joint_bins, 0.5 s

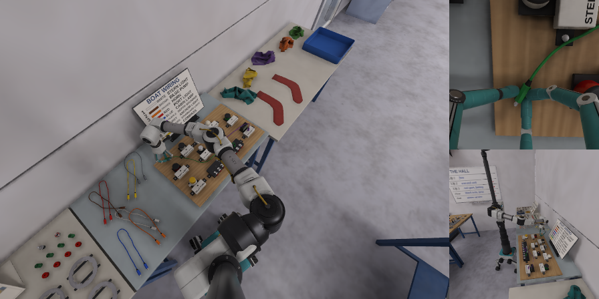R joints 77 12 -93 47 -95 77 50, 658 -24 24, 0 0 -100, -97 24 0, 8, tips 0 -14 199, 6 7 197, -6 7 198. Torso joints 452. Base. Camera 34 -43 1106, 38 -27 -89, -59 -81 0

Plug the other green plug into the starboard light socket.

125 119 127 116 127 125 92 0 128 128 128 128 128 128 128 128 128 128 128 128 128
